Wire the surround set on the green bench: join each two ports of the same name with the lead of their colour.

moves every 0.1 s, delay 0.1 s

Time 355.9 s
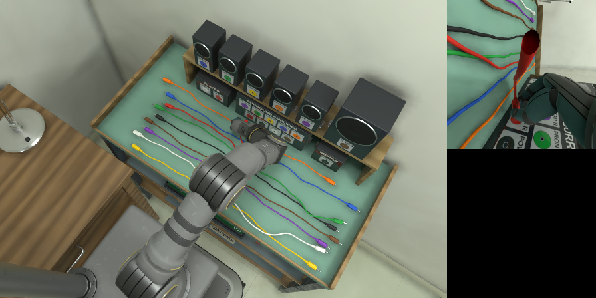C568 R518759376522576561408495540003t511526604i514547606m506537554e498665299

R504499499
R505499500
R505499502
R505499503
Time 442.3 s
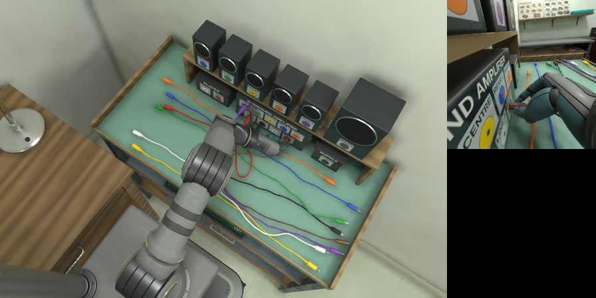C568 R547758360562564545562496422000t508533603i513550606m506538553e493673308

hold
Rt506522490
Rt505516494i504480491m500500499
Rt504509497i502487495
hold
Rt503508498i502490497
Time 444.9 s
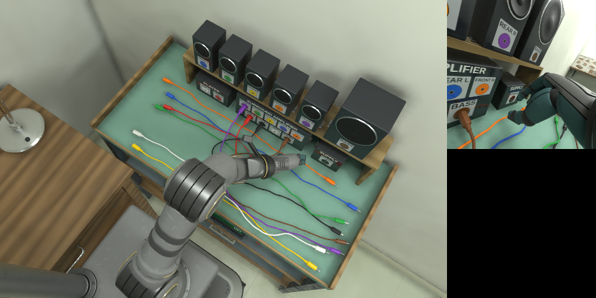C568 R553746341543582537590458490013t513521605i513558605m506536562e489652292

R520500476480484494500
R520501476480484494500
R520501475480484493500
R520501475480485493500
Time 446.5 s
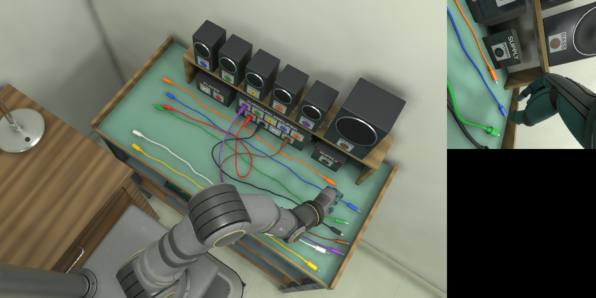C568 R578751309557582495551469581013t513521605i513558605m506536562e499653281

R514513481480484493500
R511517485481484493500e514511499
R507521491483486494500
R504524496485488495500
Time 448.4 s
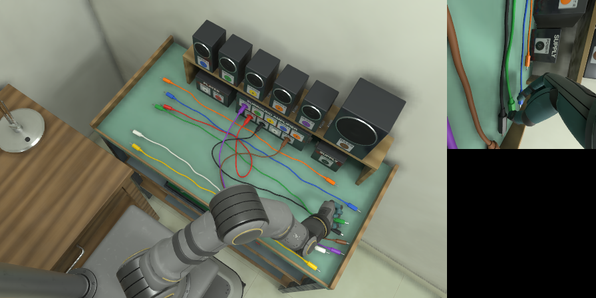C568 R583763302568572487524495597013t513521605i513558605m506536562e507661283

R500503500500498500500
R500505500
R500504500500497500500
R500503500
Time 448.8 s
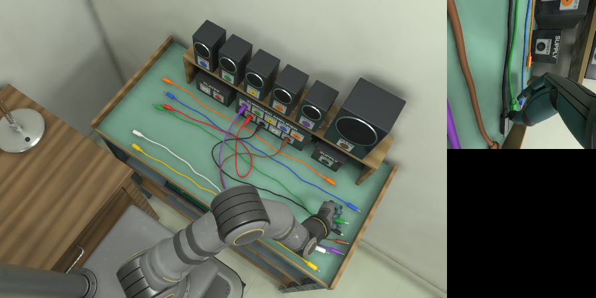C568 R583764302569572488523495597013t513521605i513558605m506536562e508662283

R500502500
hold
hold
hold
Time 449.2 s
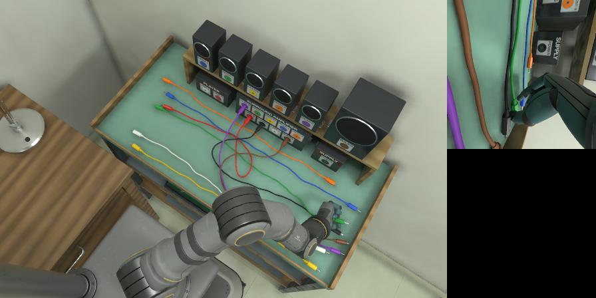C568 R583765302569572489521495598013t512521605i513558605m506536562e508663283

R500501498t501505500i500495500
R500501496
Rt501505500i500495500
Rt501505500i500495500
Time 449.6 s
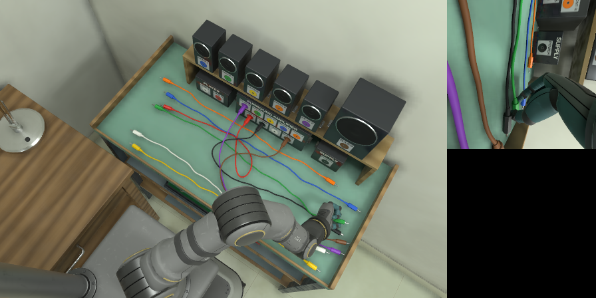C568 R583765302569572489521495598008t511525605i513554605m506536562e508663283

Rt501505500i500495500
Rt501505500i500494500
Rt501502500i500498500
Rt502506498i501494498
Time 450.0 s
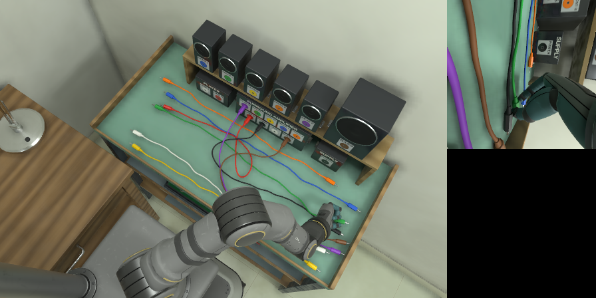C568 R583765301569572489521495598003t511528605i513550606m506537562e509663283

Rt503511496i502489495m500500498
Rt503512495i502488495m500500497
Rt502508498i501493498
R500500500t502506498i501495498m500500497
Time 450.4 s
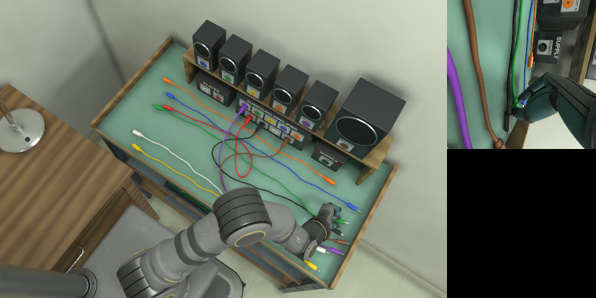C568 R583765301569572489521495598002t511528604i513548605m506537560e509663283

Ri501495499m500500497
R500497500500499500500
R500492499500497500500m500500497
R494484501500494500500
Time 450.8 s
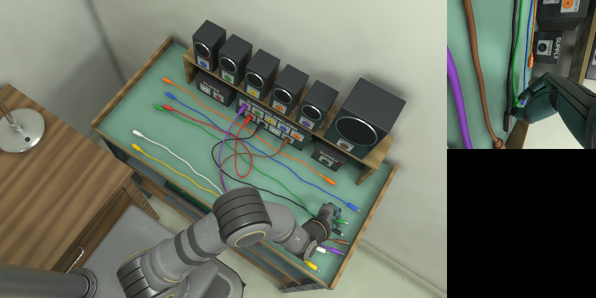C568 R583764301569572489520495598002t512528604i513549606m506537557e509663282

R485478504500490501500
R470474508500486501500
R456473512500482501500
R445472515500479501500i501494498
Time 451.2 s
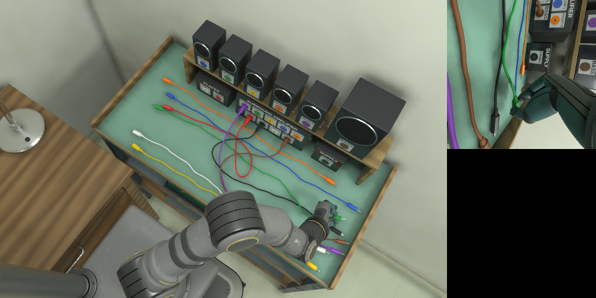C568 R578758303569572497510495599002t512528604i514549606m506537555e505658280

R439472518500477501500t501508498i501492497m500501499
R436472519500476501500t501509498i501491497
R435472519500476501500t501511497i501490496m500501498
R436473522500475501500t502512496i502489496
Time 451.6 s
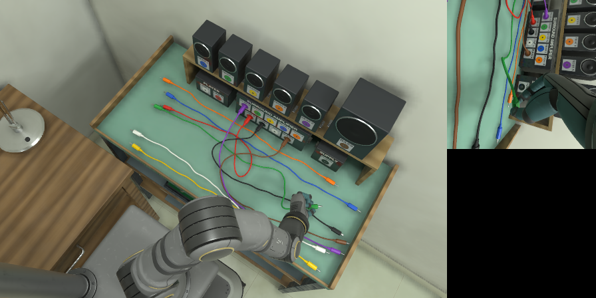C568 R559749309568572513485495599002t512528604i513549605m506538554e495648275

R438475526500475501500t502514495i502488495
R442479534499474501500
R447483541499474501500
R454488549500474501500i502487495
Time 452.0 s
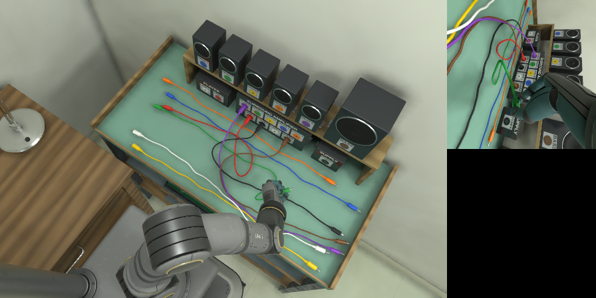C568 R539741318561573531460496591002t512529604i513549605m506538553e483641270

R460492556500474501500t501512496i502488495
R466496562500475501500t501510497i502489496
R471499565500476501500t501506498i501493498
R474501567500476501500i501494498
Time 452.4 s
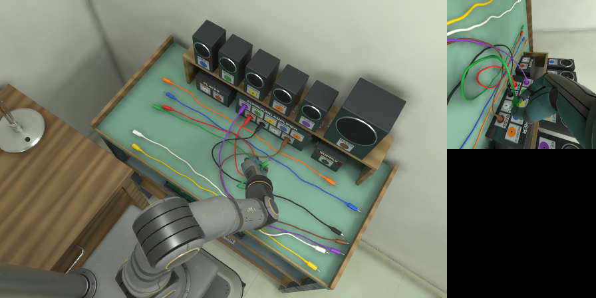C568 R526739336550573546436496577002t512529604i513549605m506538553e480641272

R475502566500477501500m500500501
R481506562500479501500
R488510556500483501500t501508498i501493498
R498515545500489501500t501509497i501491497
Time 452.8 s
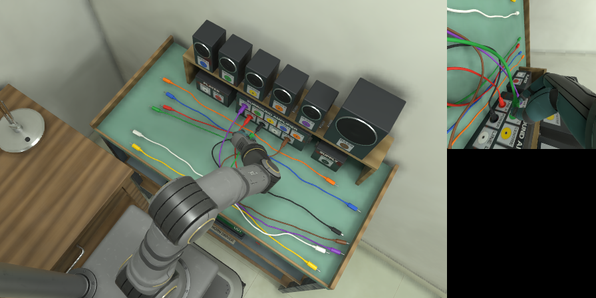C568 R518740357537574556419495559003t512528604i513549605m506538554e485645281

R506519535t502511497i502490497m500500499
R510517526t502512497i502488496
R511512519t502513496i502487495
R508506513t502510497i502490496
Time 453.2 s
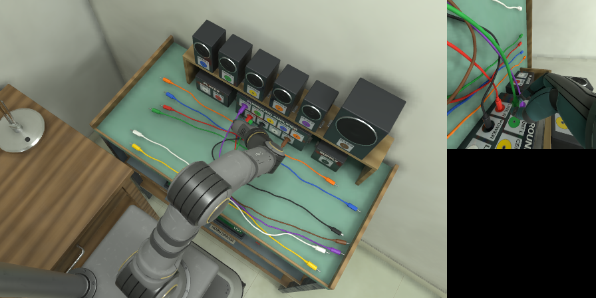C568 R520745369532575558415495553002t512529604i514549605m506538553e491652290

R505503507t501506498i501494498
Ri501495498
Rm500499501
hold
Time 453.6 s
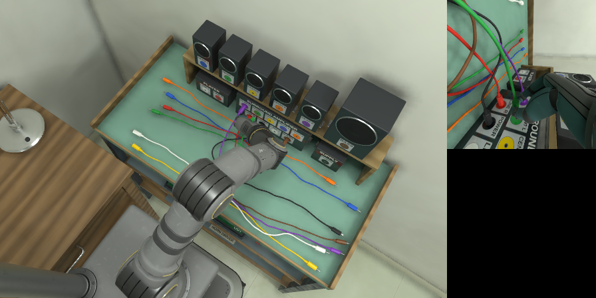C568 R521747371532574559415495553003t512528604i514549605m506538553e492655292

hold
hold
hold
hold
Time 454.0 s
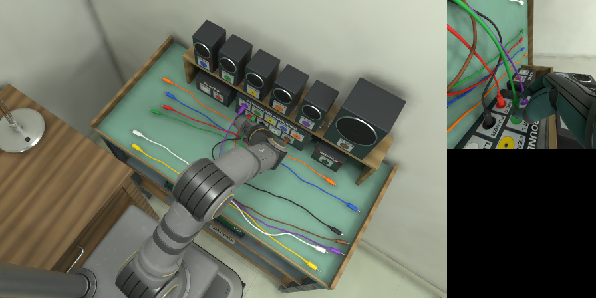C568 R521747371532574559415495553002t512528604i514549605m506537554e492655292

hold
hold
R502499501
R504499502
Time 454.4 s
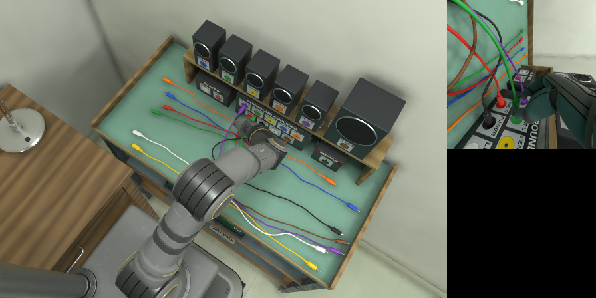C568 R521747371532574559415495553002t512528604i514549605m506537554e492655292

R505499504
R505500505
R504500505
R503500504
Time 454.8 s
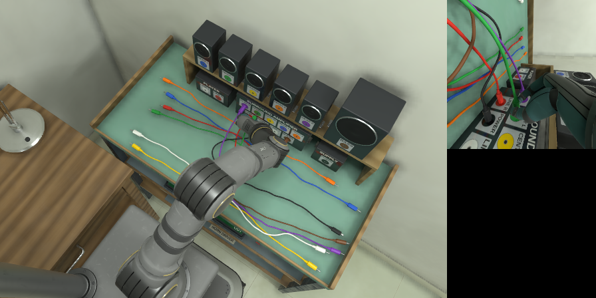C568 R523747372532574559415495553002t512528604i514549605m506537554e493655293

hold
R502500502
hold
Rt502507498i501493498
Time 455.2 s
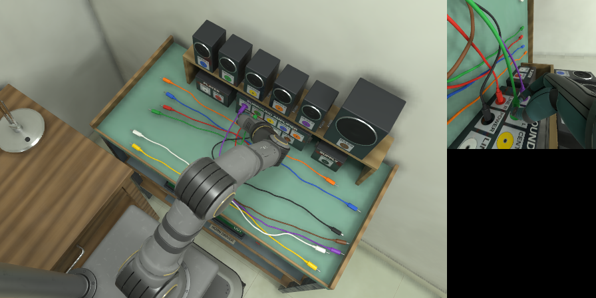C568 R523747373532574559415495553002t512528604i514549605m506537554e493656294

Rt501508498i501491498
Rt501510497i501490497m500501499
Rt501512496i502488496
R502501502t501514496i502487495
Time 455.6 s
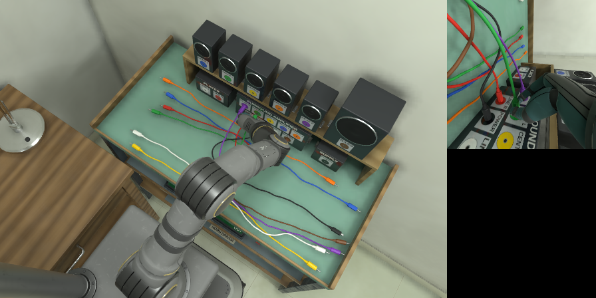C568 R523747373532574559415495553002t512528604i513549605m506537553e493656294

R503501504501501499500
R504501506
R505501508
R504501507
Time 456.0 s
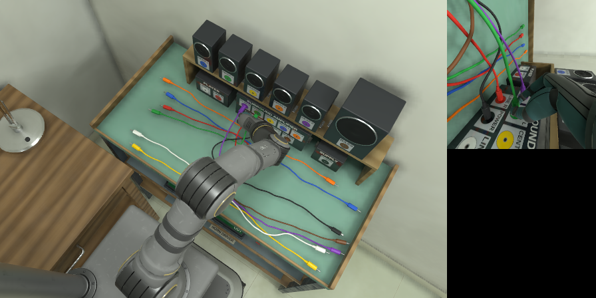C568 R523747374533574559416495553002t512529604i513549605m506538553e493657294

hold
hold
hold
hold
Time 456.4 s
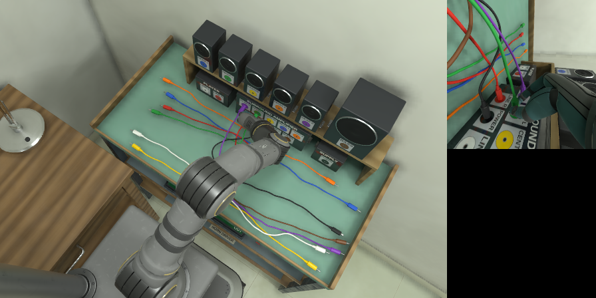C568 R524747375533574559416495553002t514529605i513548605m506538553e494657294

R505501504500497500500t500519492i504482492
R506502505500494500500t500523490i504478490
R508502506500491500500t500524489i505477489
R509502506500490500500
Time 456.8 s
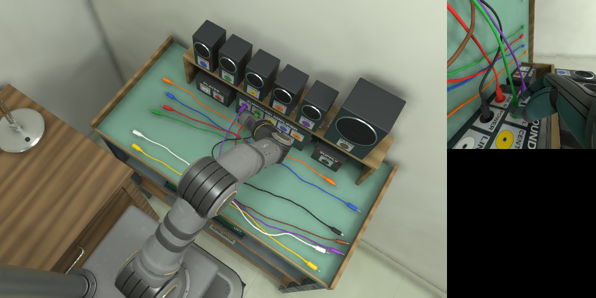C568 R524747375531574560414495550001t515530604i513548605m506538553e494658295

R509501507500490500500t499523490
R508501506500491500500
R508500506500493500500
R508500507500494500500t498522490
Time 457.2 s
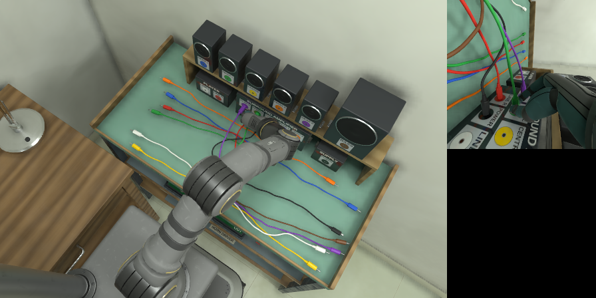C568 R525747376525574563409495542000t515530604i513549605m506538553e496661297

R508501507t500522490
hold
hold
hold
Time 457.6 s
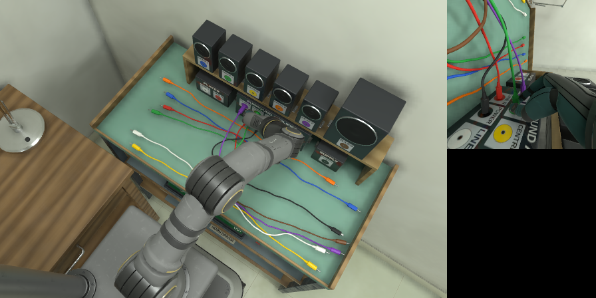C568 R526747376521574564407495536000t518532603i513550606m506538553e497663297

hold
R506501506
R506501507
R507501508
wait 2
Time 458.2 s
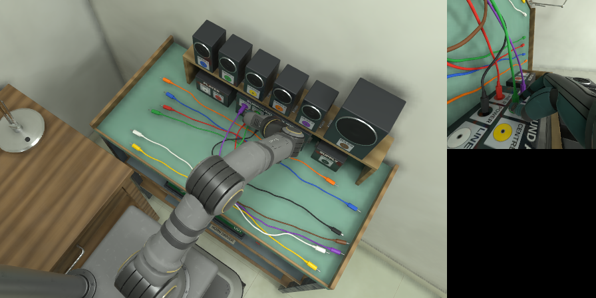C568 R526747376521574564407495536000t519532603i513550606m506538553e497663298

hold
R507502508
hold
R507502509
R507502509
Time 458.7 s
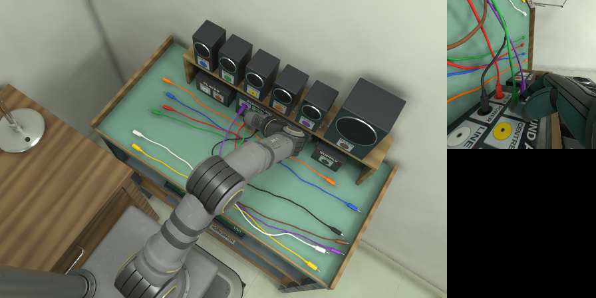C568 R526747377520574564407495536000t520533603i513550606m506538553e498663298

R507502509
hold
hold
R503501504t497514494i504480492
R500500500t498505498i501493498
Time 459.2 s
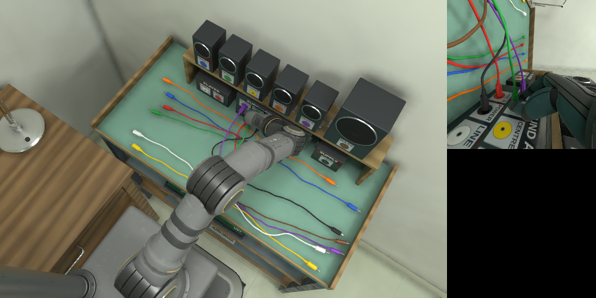C568 R526747377520574564407495536000t521533603i513551606m506538553e498664298

R498500498501503499500t500499500i500501500
R497501497502506499500t500499500i500501500
R494502495502510499500t500498500i500501500
R492502493502513499500t500498500i500502500
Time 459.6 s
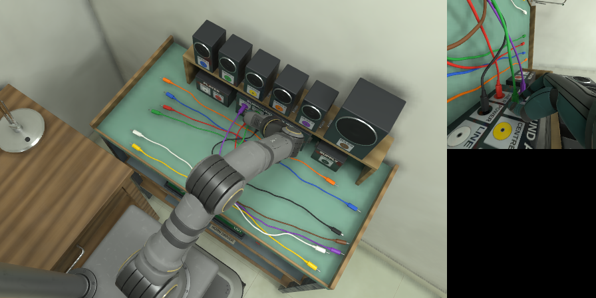C568 R526747377523574564408495538001t521531603i513553606m506538553e497662297

R491502492502513499500t500497500i500503500
R493502493501511499500
R496501495
hold
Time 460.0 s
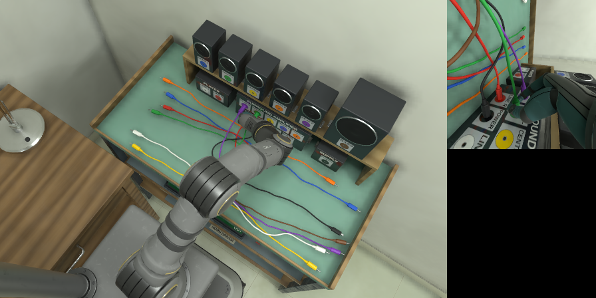C568 R524747375532572562414495550006t521528603i513555606m506538553e494658294

Rt497499501m500499504
Rt496499501
Rt495498501i500499499m500498504
Rt495498500m500498504
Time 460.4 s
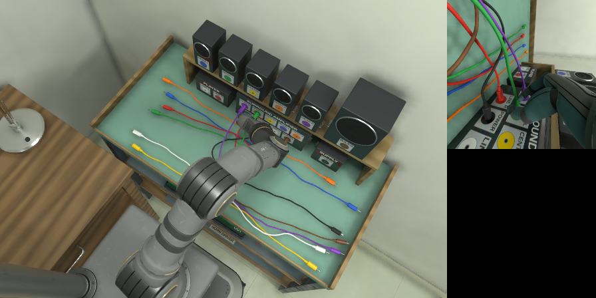C568 R523747374534572561415496552007t519527604i513556606m506537556e494657294

Rt496496500i500501499
Rt497495501i500503500m499500502
Rm499500502
hold
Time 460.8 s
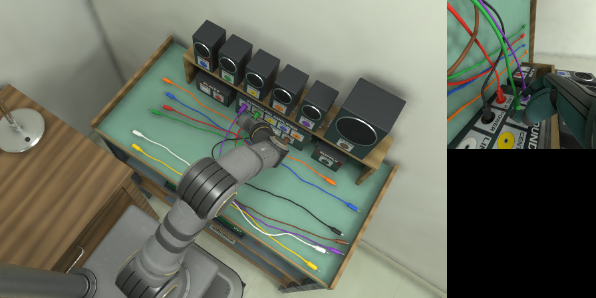C568 R523747374534572561415496552010t513523604i513557605m506535559e494657294

Rm500500502
R500500501500500501500m500501501
R500499500499501501500m500501501
R499494498m500501501
R497488494498502501500
R493479489499505501500
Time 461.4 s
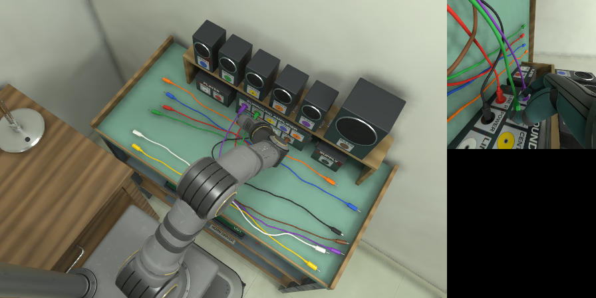C568 R523747374534573560415495553013t513521605i513558605m505536561e494656294

R491472482499509501500
R496472471499515501500
R505477460500519500500
R517485449500522500500
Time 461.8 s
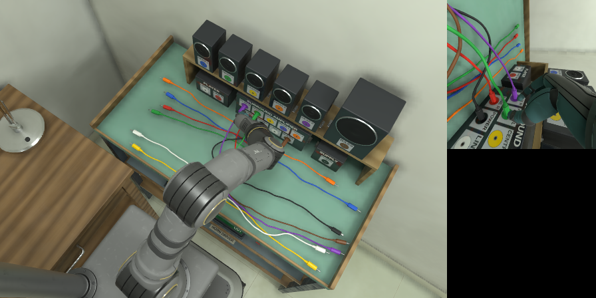C568 R521740369538574556420495560013t513521605i513558605m505536562e488649288

R527492442500524500500
R533497437500525500500
R535500436500526499500
R536502435500526499500
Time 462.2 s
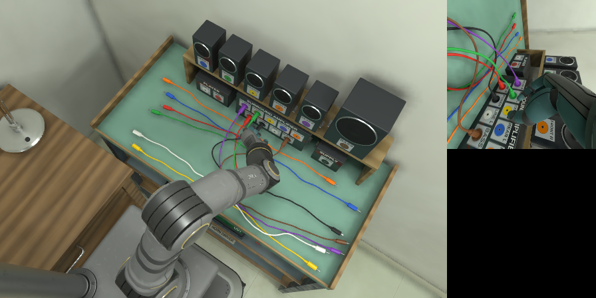C568 R528736351551573545438495578013t513521605i513558605m505536562e482643278

R537504435500526499500
R537506436500526500500
R537509436500526500500
R536512437499526499500
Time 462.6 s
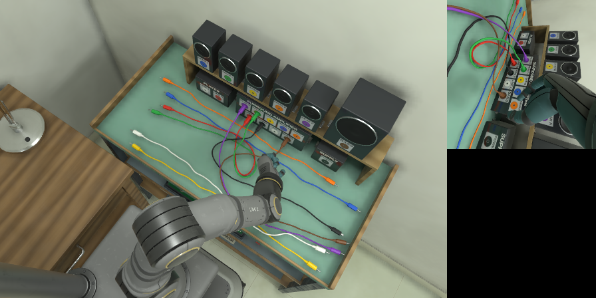C568 R540737330562573530462495592013t513521605i513558605m505536562e480640272

R536515437499526499500
R536519438499526499500
R536522438500526499500
R536524439500526499500
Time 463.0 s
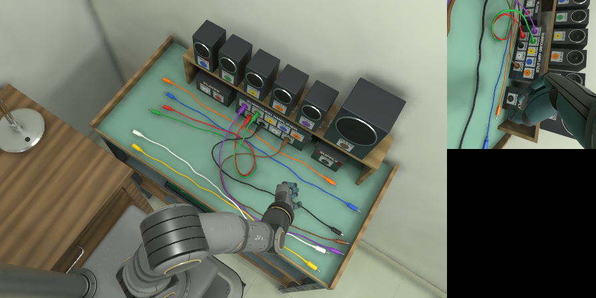C568 R552741310568572511489495599013t513521605i513558605m505536562e483641270

R535526441500526499500
R532527446500525500500
R527529454500523500500
R519532469499519500500
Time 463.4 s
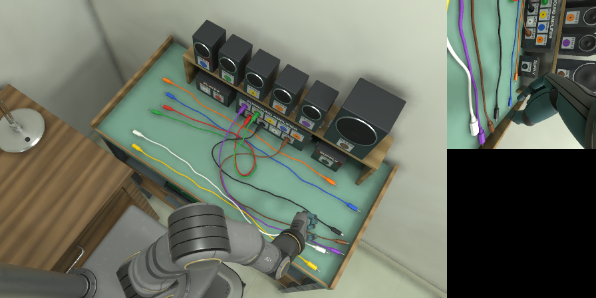C568 R563749290569572492517495598013t513521605i513558605m505536562e492645272

R511533483499515499500
R504529493499510499500
R501523498
R500515500
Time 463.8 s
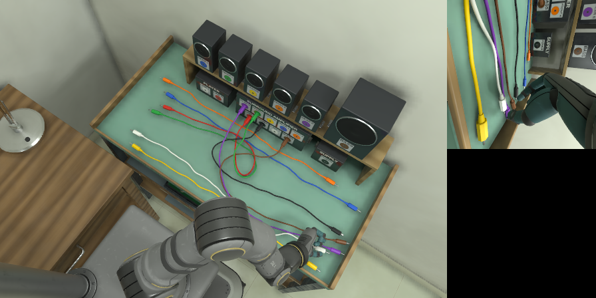C568 R567759282566572479535495594013t513521605i513558605m505536562e501652276

R500508500
hold
hold
hold
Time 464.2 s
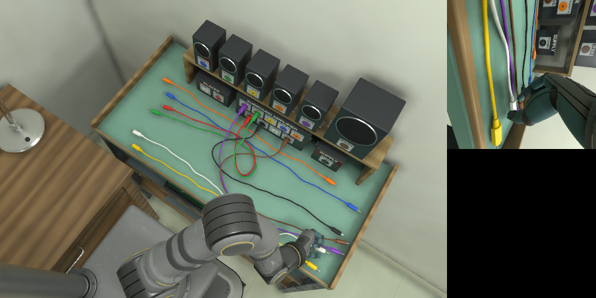C568 R567763282566572478537495593013t513521605i513558605m505536562e504655278

R500503500t500504500i500497500
R500505500t500506500i500495500
R501505501t500507500
Rt500506500i500495500
R500502500t499506500i500495500
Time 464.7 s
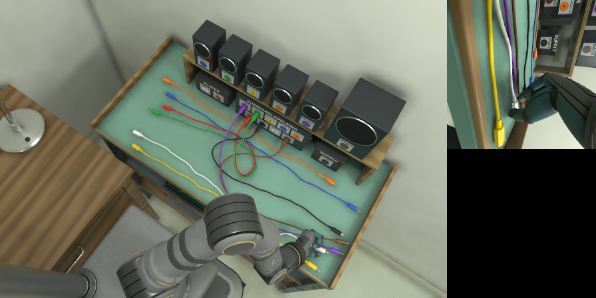C568 R567764282566571478537495593007t513526605i513554605m505536562e505656278

Rt500506499i500495500
R500501500i501494500
Rt501507498i501493498
Rt502512496i502487496m500500498
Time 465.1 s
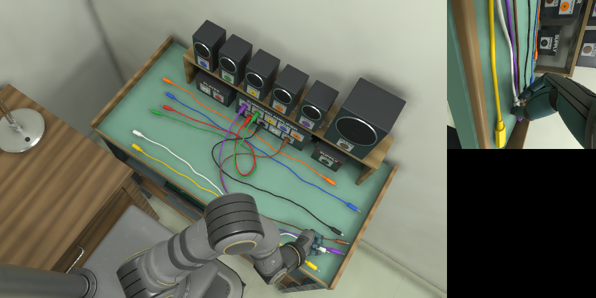C568 R567765282566571478537495593001t512530605i513552606m505536562e505657278

Rt502517494i503483493m500500497
Ri503484494
Rm500500497
Rm500500497
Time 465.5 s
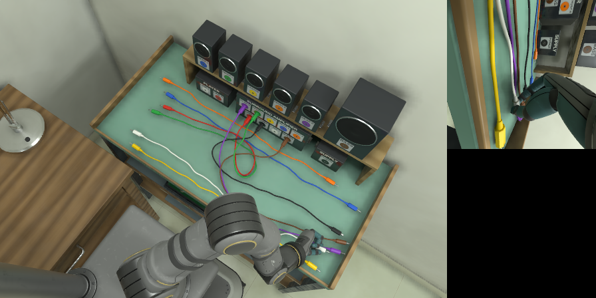C568 R567765282566571478537495593000t512531605i513551606m505536560e505657278

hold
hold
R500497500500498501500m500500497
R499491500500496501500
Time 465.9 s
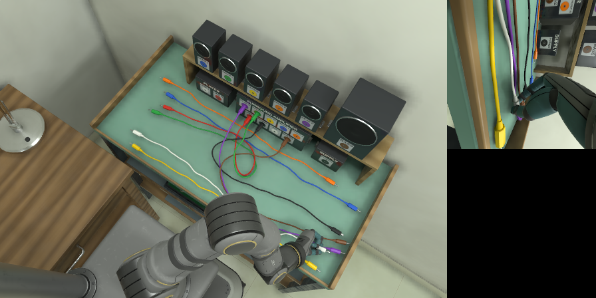C568 R567764282566571478537495593000t512531605i513551606m505537557e505657278

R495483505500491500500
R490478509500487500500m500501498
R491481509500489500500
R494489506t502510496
